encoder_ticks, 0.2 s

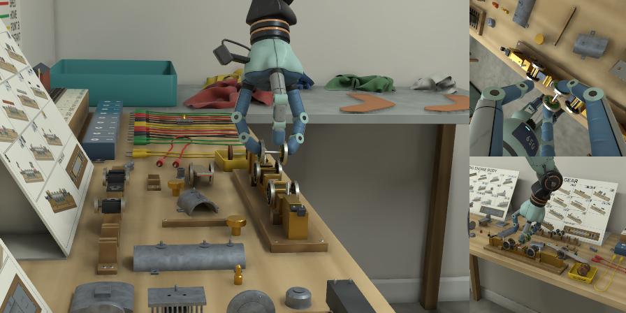R joints 1 18 117 34 50 51, 386 103 101, -10 43 -90, 21 -87 -44, 45, tips 0 -34 146, 25 13 147, -25 14 148. Torso joints 272. Base. Camera 340 1053 304, 10 -97 -23, -99 -11 3
2054,2249,3374,2436,2612,2628,45,0,-34,146,25,13,147,-25,14,148,272,0,0,2048

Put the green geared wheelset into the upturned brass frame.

2057,2259,3381,2438,2601,2617,30,0,-34,146,17,11,145,-17,13,146,272,0,0,2048
